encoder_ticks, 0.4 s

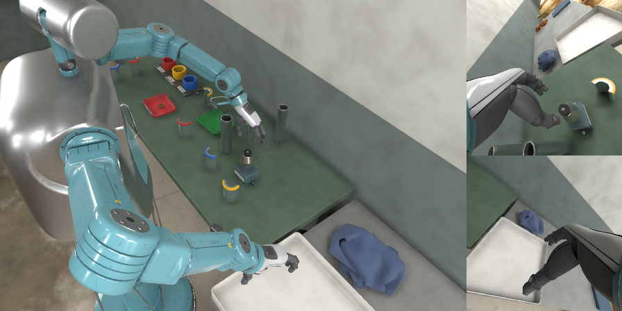R joints -1 117 -38 125 35 -17 78, 346 -450 1135, 0 0 -100, 100 0 0, 96, tips 15 -12 123, 21 106 124, 4 106 125. L joints 75 31 -95 83 79 -39 -2, 519 79 1063, 0 0 -100, -57 82 0, 60, tips 16 -9 125, 24 -84 126, 7 -84 125. Torso joints 511. Base. Camera 102 -810 1974, 26 65 -72, 93 -35 2
2041,3378,1616,3467,2443,1858,2931,96,15,-12,123,21,106,124,4,106,125,2902,2402,972,2988,2944,1607,2025,60,16,-9,125,24,-84,126,7,-84,125,511,0,0,2048

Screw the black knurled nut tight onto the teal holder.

2041,3378,1617,3467,2443,1859,2931,96,15,-12,123,21,106,124,4,106,125,2942,2427,983,3095,2766,1533,2344,61,16,-9,125,23,-85,126,7,-85,125,511,0,0,2048
